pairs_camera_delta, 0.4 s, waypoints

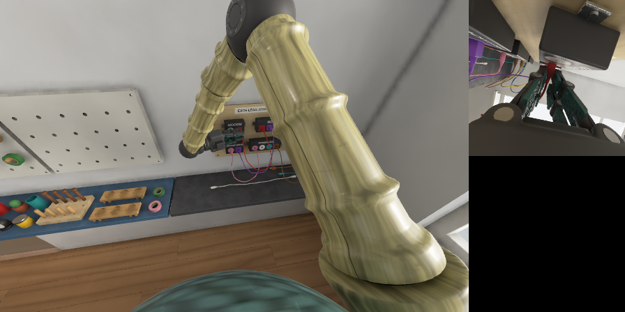R 20 -101 726, 89 -29 34, 0 -76 -65, 12. Base. Camera 1433, 0 -76 -65

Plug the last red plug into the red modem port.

position x=+0 y=+0 z=+1 rotation rx=-0.1 ry=-0.1 rz=-0.1 grip=+18 | base forward=+0 left=+0 turn_left=+0.0
